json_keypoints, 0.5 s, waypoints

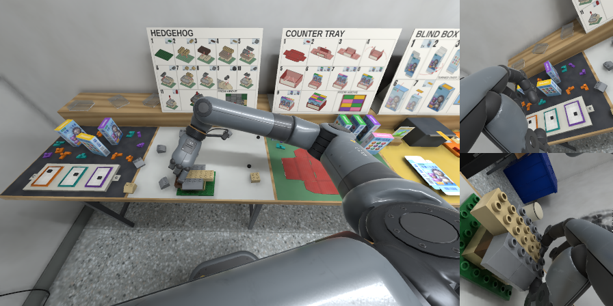R 438 75 52, 10 48 -87, -90 42 12, 14, tips 16 25 107, 26 67 109, 6 45 64, -14 43 57. L 397 386 304, 1 -1 -100, -100 -2 -1, 22, tips 18 -20 107, 26 -73 109, 6 -44 75, -13 -40 67. Head -14 51. Camera 123 -19 498, 62 -15 -77, -24 -97 0
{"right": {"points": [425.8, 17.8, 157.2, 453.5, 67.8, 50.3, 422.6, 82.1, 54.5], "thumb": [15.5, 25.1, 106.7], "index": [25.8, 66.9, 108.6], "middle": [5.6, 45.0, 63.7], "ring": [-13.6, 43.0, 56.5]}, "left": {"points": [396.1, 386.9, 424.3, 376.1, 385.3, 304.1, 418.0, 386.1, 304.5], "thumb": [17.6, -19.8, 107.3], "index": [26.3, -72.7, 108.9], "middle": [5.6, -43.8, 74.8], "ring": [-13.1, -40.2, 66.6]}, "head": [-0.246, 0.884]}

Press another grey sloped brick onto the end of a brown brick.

{"right": {"points": [425.7, 17.0, 156.7, 456.2, 66.7, 49.9, 419.9, 83.3, 54.9], "thumb": [15.4, 20.3, 106.7], "index": [25.9, 71.4, 108.6], "middle": [5.6, 45.0, 63.6], "ring": [-13.5, 43.1, 56.5]}, "left": {"points": [396.9, 387.2, 423.9, 376.6, 385.6, 303.8, 418.9, 386.3, 304.1], "thumb": [16.9, -20.5, 107.3], "index": [25.9, -72.1, 108.8], "middle": [5.6, -43.8, 74.4], "ring": [-13.3, -40.4, 67.0]}}
